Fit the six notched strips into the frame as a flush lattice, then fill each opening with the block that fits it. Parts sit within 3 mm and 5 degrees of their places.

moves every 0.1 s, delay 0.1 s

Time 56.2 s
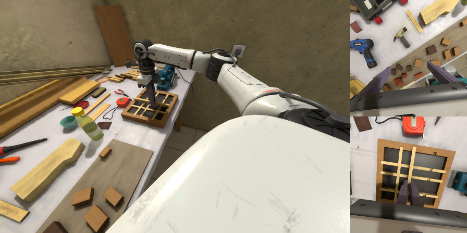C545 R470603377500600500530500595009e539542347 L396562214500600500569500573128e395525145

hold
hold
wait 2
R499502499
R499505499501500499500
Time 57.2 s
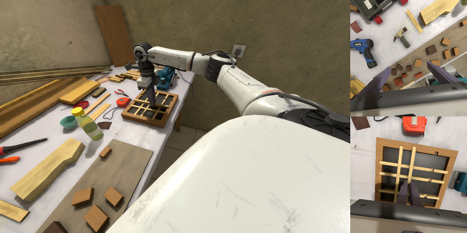C545 R470606377501600500530500595009e539543347 L396562214500600500569500573128e395525145

R500506500
R501505500
R501505500
R500506500
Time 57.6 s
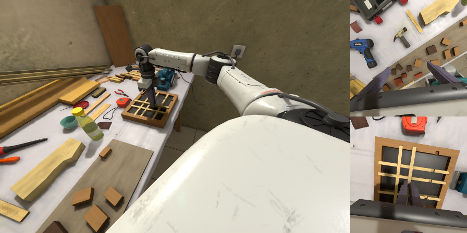C545 R470607377500600501530499595009e539544347 L396562214500600500569500573128e395525145

hold
hold
R500506500500500499510
R500506500500500499509
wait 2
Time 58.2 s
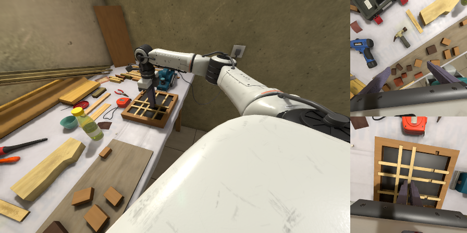C545 R470608377500600501531499595019e539544347 L396562214500600500569500573128e395525145

R500494500
R500482499
R500481500
R500491500
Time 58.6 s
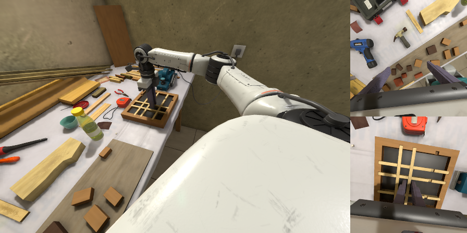C545 R470604377500600501530499595018e539542347 L396562214500600500569500573128e395525145

R500498500
hold
hold
R502500507
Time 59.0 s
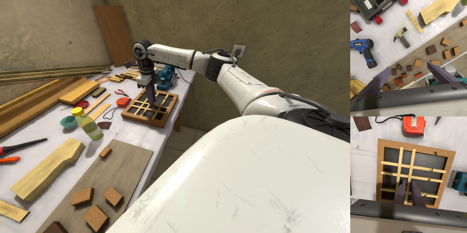C545 R470603377501600501530499595018e539542347 L396562214500600500569500573128e395525145

R504501513
R503504510
R501507503
R500508500
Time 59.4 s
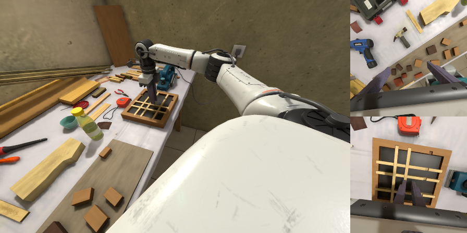C545 R471605381501600500530499595018e538542347 L396562214500600500569500573128e395525145

R500507500
R500504500
hold
hold
R500492499
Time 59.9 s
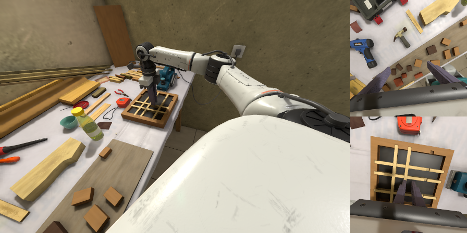C545 R471606381500600501530499595018e538543347 L396562214500600500569500573128e395525145

R502483496
R508479481500499500500
R516482464500497500504
R520489454500496500500
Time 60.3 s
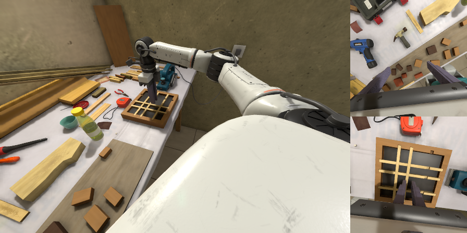C545 R474599375500600501529499596018e545541347 L396562214500600500569500573128e395525145

R522495450499496500500
R522499449499497500500
R523500448499497499500e526496497
R523500448498496499500e524498496
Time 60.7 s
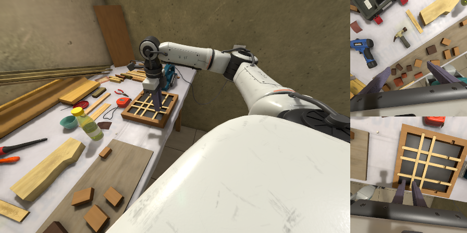C545 R483597353500600502524498597022e558540346 L396562214500600500569500573128e395525145

R522500449498496500500e520498496
R520501453499497500500e515499496
R517501458499497499500
R513500470
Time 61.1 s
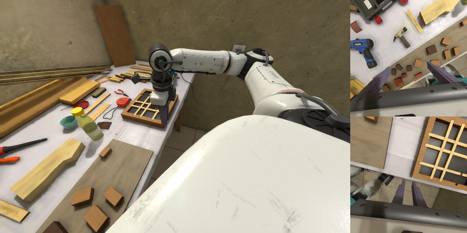C545 R492598332500600501519499598022e565541345 L396562214500600500569500573128e395525145

R508501481499499500500
R504500491
hold
hold
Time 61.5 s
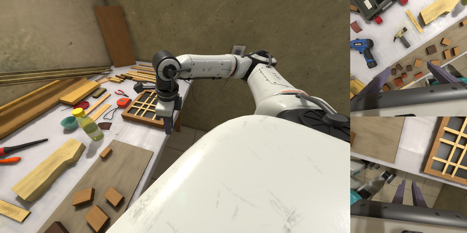C545 R495598325500600501517499599022e567541344 L396563214500600500569500573128e395525145

hold
B500500502
B500500508
B500500517
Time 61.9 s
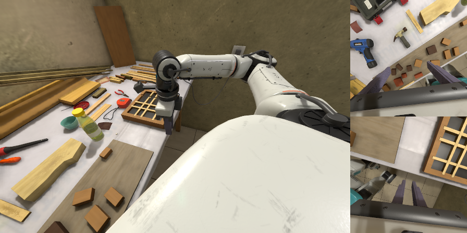C545 R495598325500600501517499599022e566541344 L396563214500600500569500573128e396525144

B500500526
R499500500 L500500499 B500500534
B500500542
L500500499 B500500550
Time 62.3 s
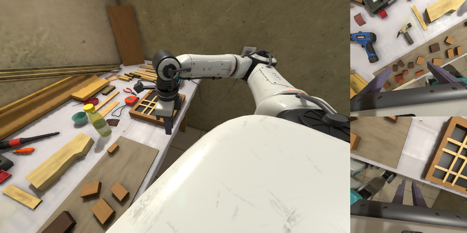C545 R495598325500600500517500599022e564541345 L396563214500600500569500573128e397525143

R499500499 B500500557
B500500563
R500500500500499500500 B500500568
B500500573
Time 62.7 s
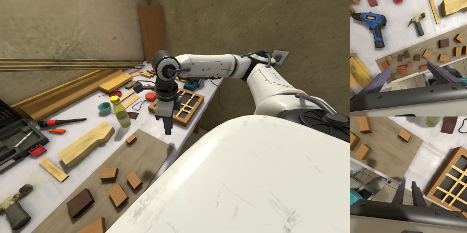C545 R494598325500600500517500599022e563541346 L396563214500600500569500573128e397525141

R500500500 L500500499 B500500576
B500500579
B500500580
B500500581
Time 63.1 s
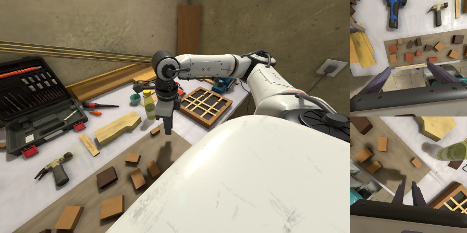C545 R494598325500600500516500599022e562541346 L396563214500600501569500573128e398525141

B500500580
B500500579
B500500576
B500500573
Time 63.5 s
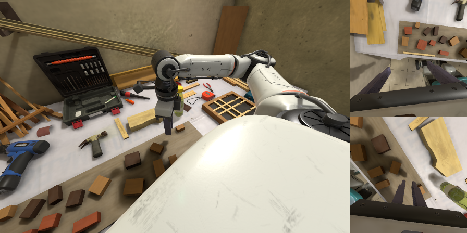C545 R494598325500600500516500599022e563541346 L396563214500600501569500573128e398525141

B500500568
B500500563
B500500557
L500500501 B500500551
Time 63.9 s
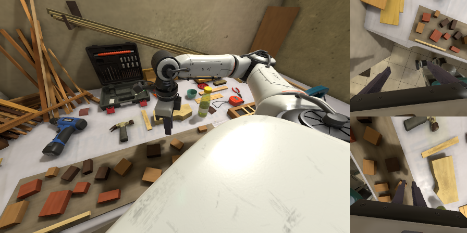C545 R494598325500600500516500599022e564541345 L396563214500600501569500573128e397525142

B500500543
B500500535
R501500500 B500500526
B500500518
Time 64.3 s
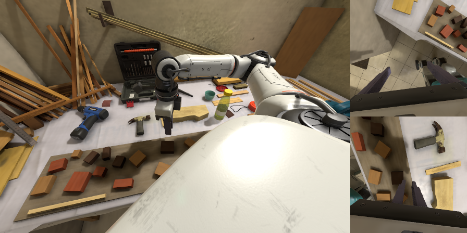C545 R494598325500600500516500599022e565541345 L396563214500600501569500573128e396525144

R501500501500501500500 L500500501 B500500509
hold
L500500501
hold
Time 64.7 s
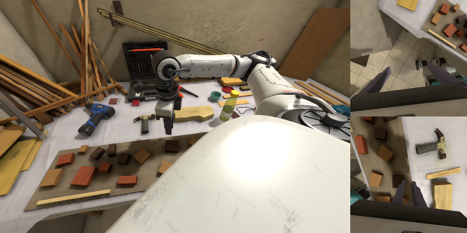C545 R495598325500600500517499599022e567541344 L396563214500600500569500573128e395525145

hold
R499500499
R494500494500499500500
R487500488500498500500
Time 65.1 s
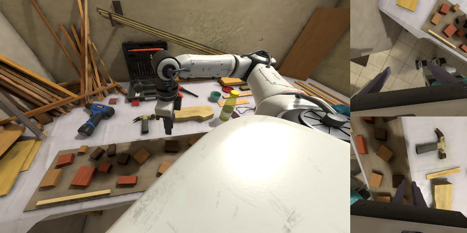C545 R494598324500600500517500599022e565541345 L396563214500600500569500573128e395525145

R477500478500497500500
R468501470500496500500
R463501465500495500500
R461501463500495500500
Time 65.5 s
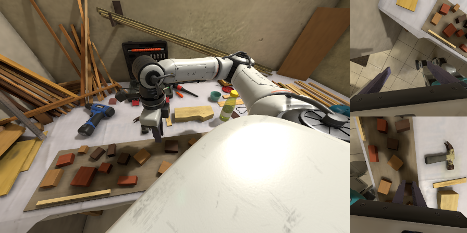C545 R481598312501600501511499599022e546543347 L396563214500600500569500573128e395525145

R461501462500495500500
R461500462499495501500e443499489
R461500463499495501500e446497485
R462501463500495501500
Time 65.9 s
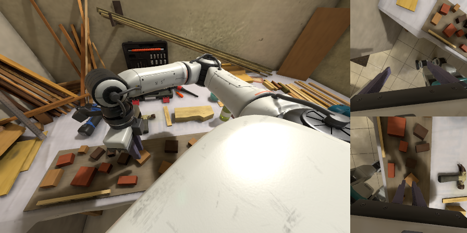C545 R464599296501600500503500600022e520543343 L396563214500600500569500573128e395525145

R461501462500495501500
R461501462499495501500
R461500463499495501500
R461500463500495501500
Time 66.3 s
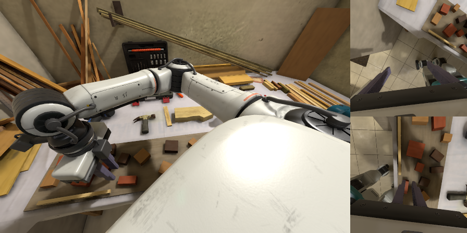C545 R446599279501600500496500600022e499543332 L396563214500600500569500573128e395525145

R461500463500495501500
R462501463500494501500
R464504467499495501500
R469507472499496501500
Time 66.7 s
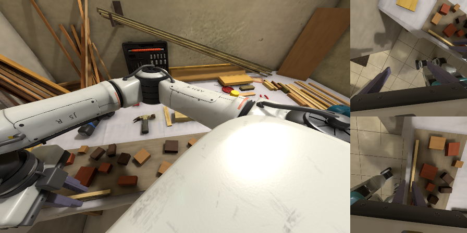C545 R430600264501600500488500599022e483542316 L396563214500600500569500573128e395525145

R481511483
R492512493500499501500
R498508499
hold
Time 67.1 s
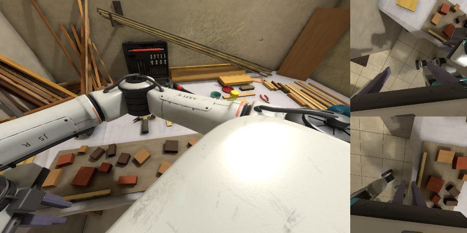C545 R425604259501600500486500599022e479543310 L396563214500600500569500572128e395525145

hold
hold
R500501507
R499503515500499500500
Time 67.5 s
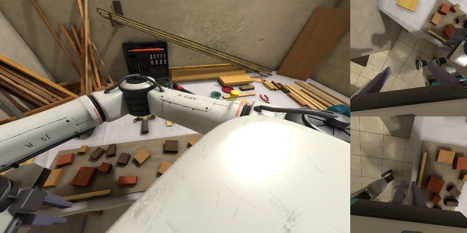C545 R425604260500600500486500599022e480543311 L396563214500600500569500573128e395525145

R498507524
R497510528
R498513519
R499513507
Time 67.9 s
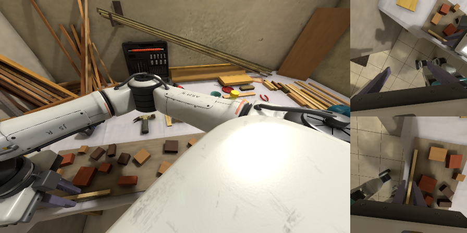C545 R424609269500600500485500599022e483545315 L396563214500600500569500573128e395525145

R500512501
R500511500
R500508500
hold
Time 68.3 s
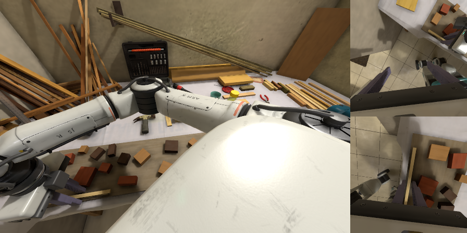C545 R424613270500600500485500599022e483547315 L396563214500600500569500573128e395525145

hold
R500500500500500500478
hold
hold
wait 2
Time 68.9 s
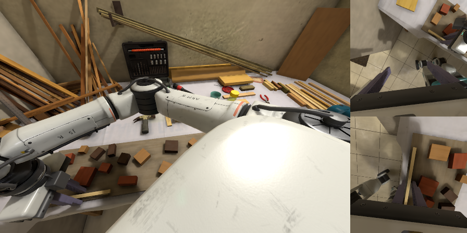C545 R424613270500600500485500599010e483547316 L396563214500600500569500573128e395525145

hold
hold
hold
R500489500
R502477502
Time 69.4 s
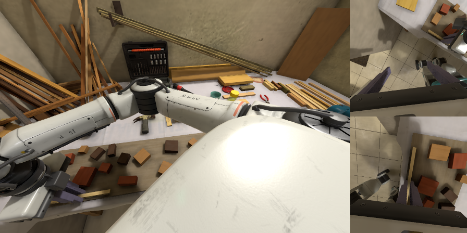C545 R424612270500600500485500599009e483547316 L396563214500600500569500573128e395525145

R513470512500503500500
R526470524500506500500
R536476533500508500500
R542483538500509499500
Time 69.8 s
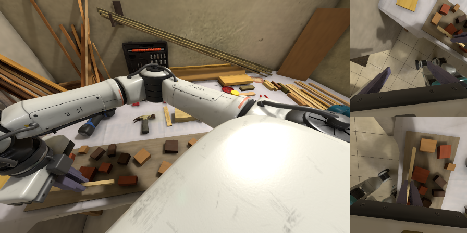C545 R434599279499600500492500600009e492541326 L396563214500600500569500573128e395525145

R546487539500510499500
R547487538500511499500
R548487537500511498500
R549487536500510498500e555486524 Le500500500
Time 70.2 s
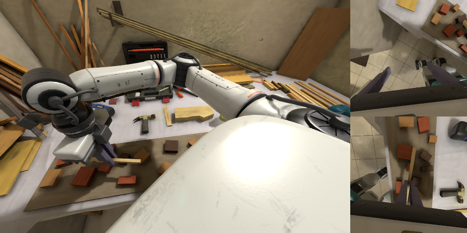C545 R454593295499600500508500600009e513539340 L396563214500600500569500573128e395525145

R550488534500510499500e558484520
R551487533500511499500
R552487532500511499500
R552488530499511499500
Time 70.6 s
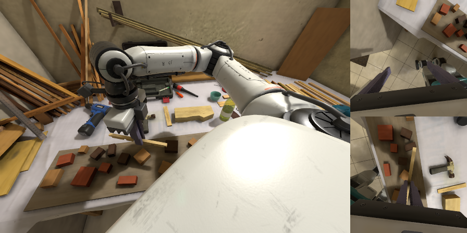C545 R476588310499600500524500597009e540535347 L396563214500600500569500573128e395525145

R553488528500511499500
R554487528500512499500
R555487526500512499500
R556487524500511498500
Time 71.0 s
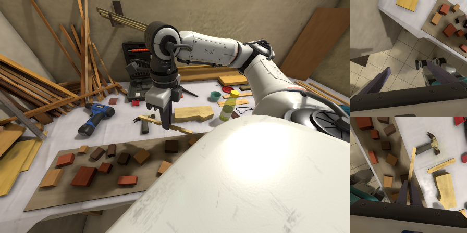C545 R499582322499600500540500592009e569534343 L396563214500600500569500573128e395525145

R556487523500511498500
R557487521500511499500
R558487519500511499500
R558487517500512499500
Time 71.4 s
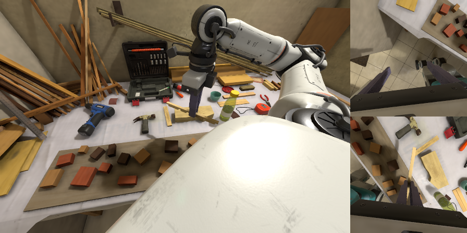C545 R524576331499600500555500584009e595535329 L396563214500600500569500573128e395525145

R558487516500512499500
R559487514499511499500
R560488511499511499500e534493449
R556488510500511499500e529483449
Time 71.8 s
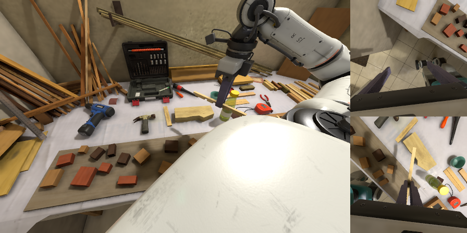C545 R550571336499600499569501573009e612535308 L396563214500600500569500573128e395525145

R535491506501507499500e516483466
Re504492489
hold
hold
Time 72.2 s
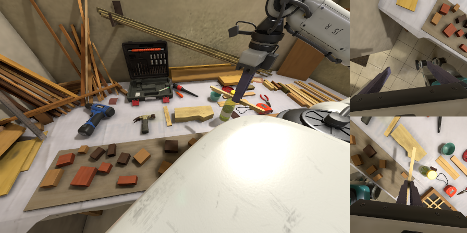C545 R559568338500600500573500568009e617530300 L396563214500600500569500573128e395525145

R526498502500505500500e509487472
R551495505500509500500e514471446
R562495504500511501500e508462439
R561498503501511500500e503475450
